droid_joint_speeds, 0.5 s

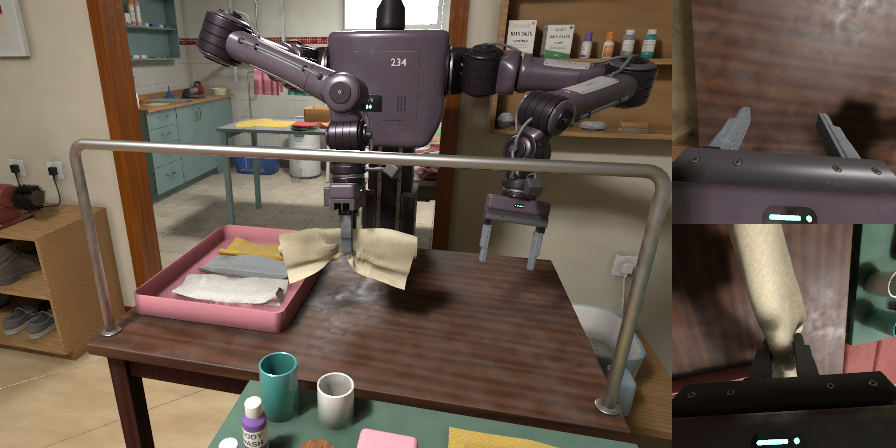R joints 105 17 -113 104 -64 -3 87, 474 -9 163, 23 7 -97, 97 -2 23, 21. L joints 73 81 -85 127 -67 -17 131, 404 290 134, 26 -8 -96, -2 -100 8, 79. Torso joints 770. Base. Camera 1268 158 510, -91 -22 -35, -23 97 0

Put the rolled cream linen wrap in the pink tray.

[0.08, 0.34, -0.07, 0.36, 0.01, -0.11, 0.01, 0.85, 0.00, 0.00, 0.00, 0.00, 0.01, 0.00, -0.01, 0.28, 0.002, 0.000, 0.000, 0.000]
